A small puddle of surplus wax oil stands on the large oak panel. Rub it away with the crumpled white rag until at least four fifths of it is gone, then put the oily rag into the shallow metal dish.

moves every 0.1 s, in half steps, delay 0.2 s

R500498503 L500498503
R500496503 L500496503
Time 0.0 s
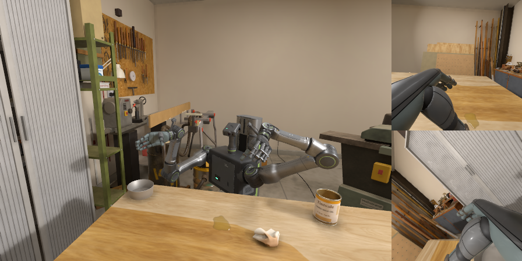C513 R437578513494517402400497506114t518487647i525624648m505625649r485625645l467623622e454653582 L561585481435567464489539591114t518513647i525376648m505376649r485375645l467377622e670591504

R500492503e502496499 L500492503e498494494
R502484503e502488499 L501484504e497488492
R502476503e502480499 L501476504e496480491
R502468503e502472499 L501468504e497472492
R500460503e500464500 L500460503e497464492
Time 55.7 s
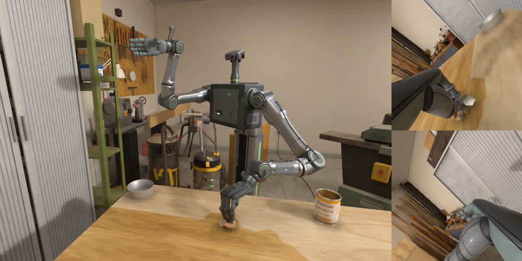C513 R437451513494517402400497506114t518487647i525624648m505625649r485625645l467623622e454525582 L534637441484595473592524530000t518453649i525436651m505439649r485443645l467440630e645596495

hold
hold
hold
hold
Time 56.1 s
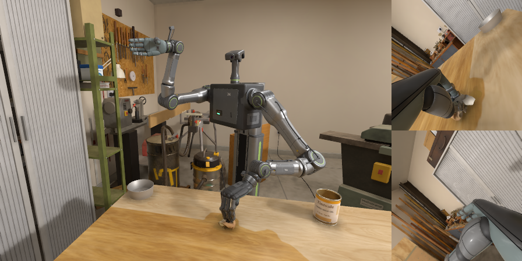C513 R437451512494517402400498506114t518487647i525624648m505625649r485625645l467623622e454525582 L534637441484595474592524530000t518453649i525436651m505439649r485443645l467440630e645596495

hold
hold
hold
L469500506
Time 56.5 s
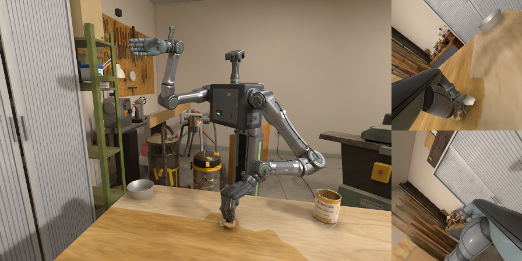C513 R437451513494517402400498506114t518487647i525624648m505625649r485625645l467623622e454525582 L534637441484595474592524530000t518453649i525436651m505439649r485443645l467440630e645596494

L438502511
L423504534
L432502556
L463500573
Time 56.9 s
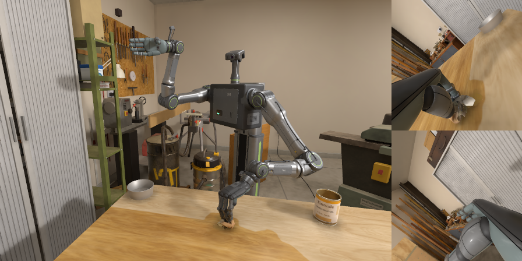C513 R437451513494517402400497506114t518487647i525624648m505625649r485625645l467623622e454525582 L530637442484595474592524530000t518453649i525436651m505439649r485443645l467440630e641599495

L498498577
L535498559
L558500534
L562498496
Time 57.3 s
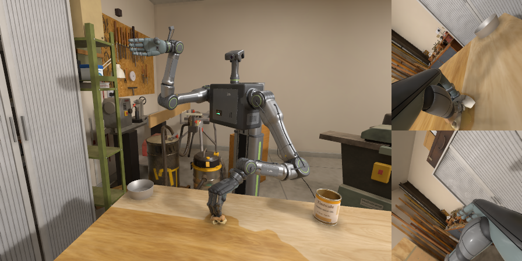C513 R437451513494517402400498506114t518487647i525624648m505625649r485625645l467623622e454525582 L522638452485595473592524530000t518453649i525436651m505439649r485443645l467440630e632609503

L552498466
L525498443
L497498437
L463498451
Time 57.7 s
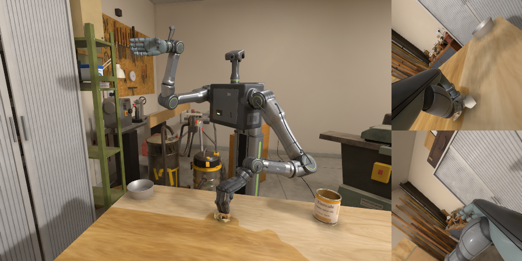C513 R437451513494517402400497506114t518487647i525624648m505625649r485625645l467623622e454525582 L531638454484595473592524530000t518453649i525436651m505439649r485443645l467440630e643604504

L442496473
L437496510
L447496540
L476496561
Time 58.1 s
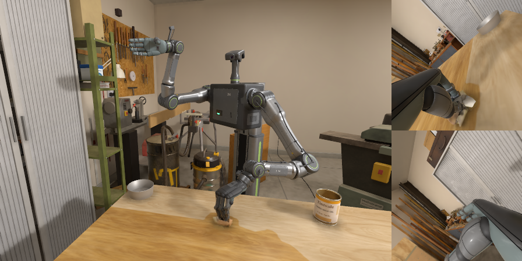C513 R437451512494517402400498506114t518487647i525624648m505625649r485625645l467623622e454525582 L527639445484595474592523530000t517453649i525436651m505439649r485443645l467440630e638602498

L505496566
L538496554
L559498531
L564498495
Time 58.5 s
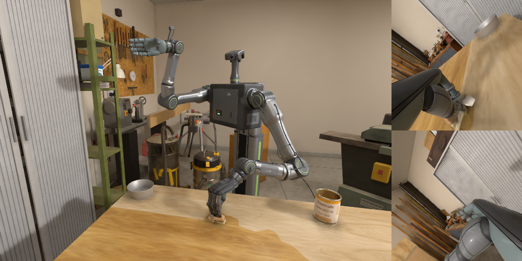C513 R437451513494517402400498506114t518487647i525624648m505625649r485625645l467623622e454525582 L522638453485595473592523530000t517453649i525436651m505439649r485443645l467440630e632609504

L555498466
L525498443
L496498438
L463498451
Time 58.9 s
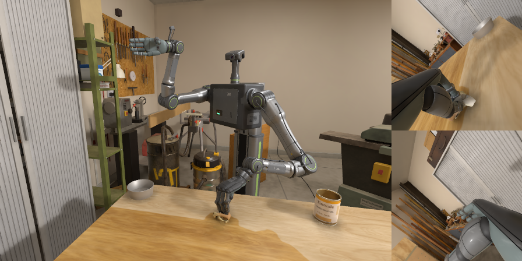C513 R437451513494517402400497506114t518487647i525624648m505625649r485625645l467623622e454525582 L531638454484595473592524530000t517453649i525436651m505439649r485443645l467440630e643604504

L442498473
L439496509
L446496538
L474496555
